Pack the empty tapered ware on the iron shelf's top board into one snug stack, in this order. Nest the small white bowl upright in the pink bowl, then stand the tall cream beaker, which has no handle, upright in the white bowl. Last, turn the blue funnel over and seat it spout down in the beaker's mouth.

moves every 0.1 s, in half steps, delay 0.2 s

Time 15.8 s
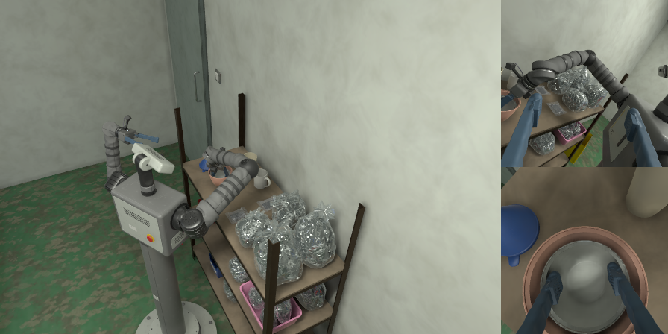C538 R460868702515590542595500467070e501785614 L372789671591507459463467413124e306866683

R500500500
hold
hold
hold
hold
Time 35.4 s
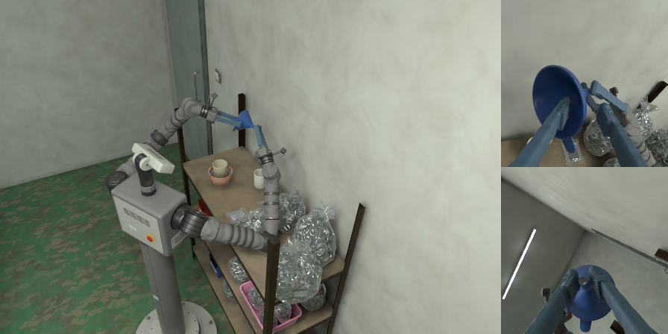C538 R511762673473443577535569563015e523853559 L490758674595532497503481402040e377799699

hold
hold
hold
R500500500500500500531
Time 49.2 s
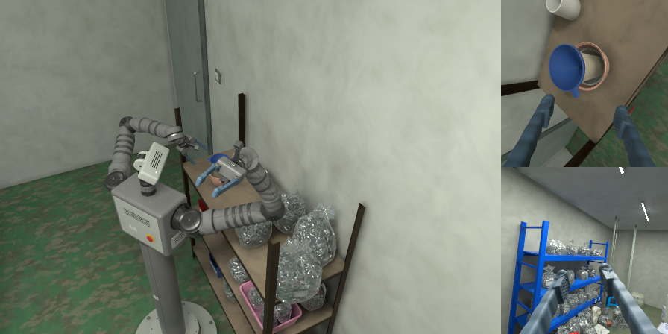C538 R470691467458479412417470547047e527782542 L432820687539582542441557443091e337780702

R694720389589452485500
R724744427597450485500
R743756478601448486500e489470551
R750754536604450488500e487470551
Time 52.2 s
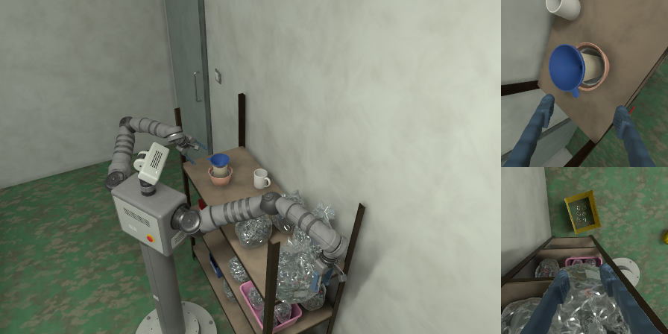C538 R573835482491600502419494442047e526779545 L432820687539582542441557443091e337781702

R517604523518500503500e501530452
R513568517512500499500
R509536510
R504514504504500498500
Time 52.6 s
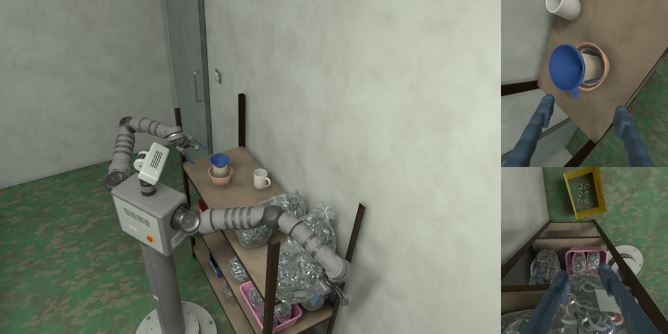C538 R576859484485598516420497440047e527786533 L432820687539582542441557443091e337781702

R502504502
hold
R500500500500500500500
hold
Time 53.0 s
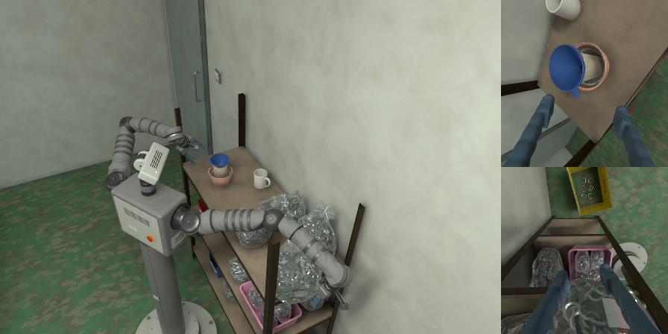C538 R577864486486597519420500440047e527787531 L432820687539582542441557443091e337780702

R500500502500498500540
R504500508500494500540
R511500517500486500540
R520500529500478500537
R524500539500470500500
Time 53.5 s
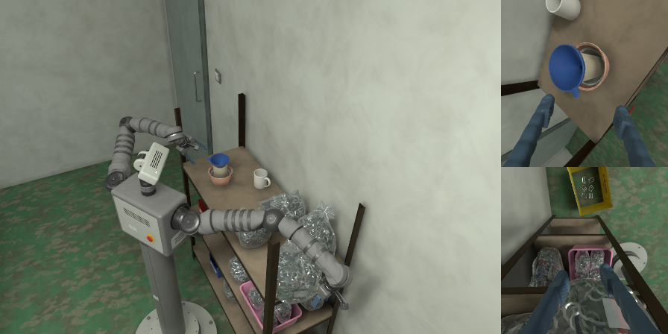C538 R577864486485597520420500439053e527787531 L432820687539582542441557443091e337780702

R525500545500466500500
R523500549500464502500
R521502551500464502500
R517502549502464502500
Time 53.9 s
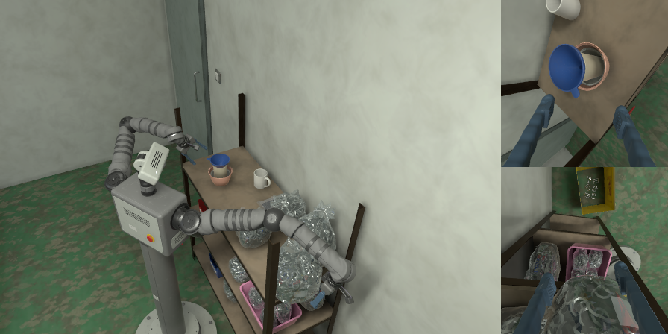C538 R580864491483597517430500429090e528788533 L432820687539582542441557443091e337780702

R511502545502468502500
R502502540502476502500
R492500531
R485500521500492500500
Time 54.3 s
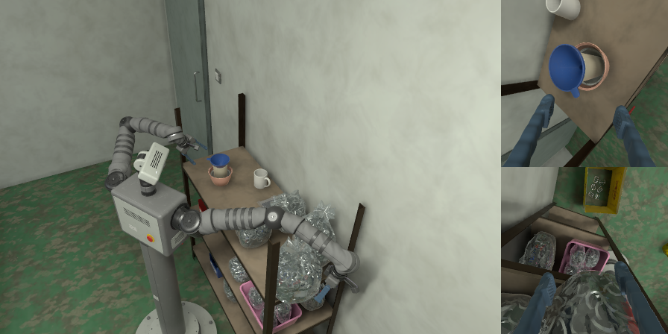C538 R583864499479597514445500416090e529789537 L432820687539582542441557443091e337780702

R485500513
R488500509
R492500504
hold
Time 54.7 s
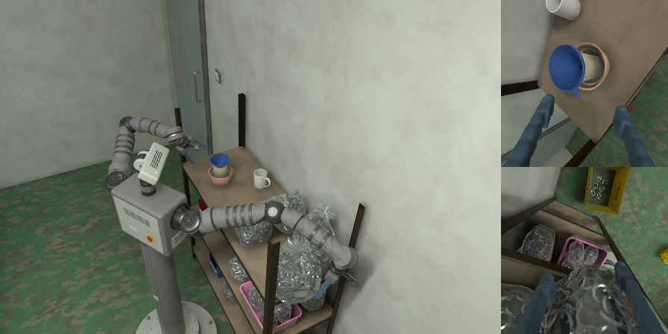C538 R581864503477597512451500413090e529786542 L432820687539582542441557443091e337780702

hold
hold
R488500495500514500500
R473500491502526502500
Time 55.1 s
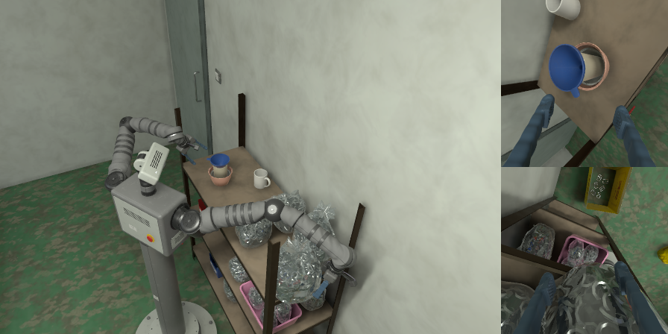C538 R580864504477597512451500413090e528785543 L432820687539582542441557443091e337780702

R461500488502538502500
R455500490502540502500
R452500493502544502500e491474517
R448500499502544502500
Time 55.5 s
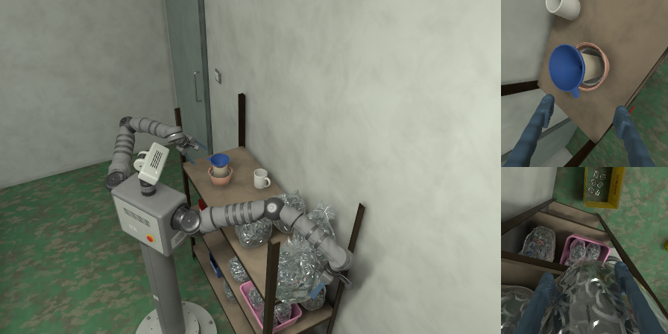C538 R577864502479597516441500419090e528783544 L433820686539582542441557443091e337780702

R448500501502546502500
R448500505502546504500
R446500509504546502500
R447500511504546502500
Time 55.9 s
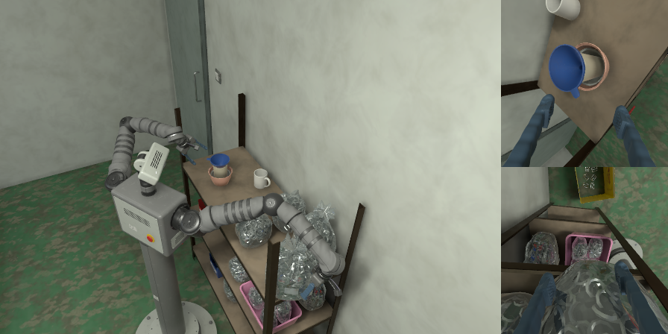C538 R569864501483596520424500435091e527780547 L433820686539582542441557443091e337780702

R449500515504546502500
R451500517504544502500
R465500516502532502500
R481500513502520502500
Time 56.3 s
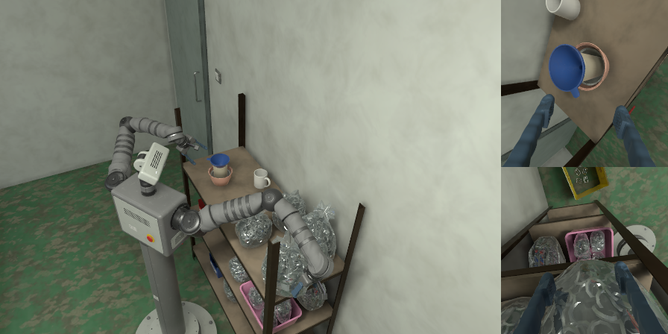C538 R561864501488596525411500454091e526777551 L432820686539582542441557443091e337780702

R493500510
hold
hold
hold
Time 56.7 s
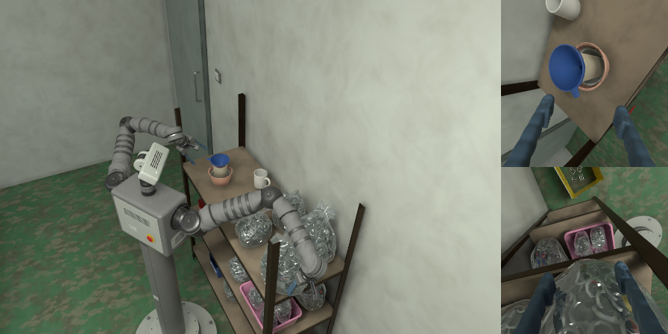C538 R558864502490596526407500463091e525776554 L432820686539582542441557443091e337780702

R504500500
R508500492
R515500481502496500500
R525500475500488500500
R533502478498476500500
R542500492498464498500 L500500500
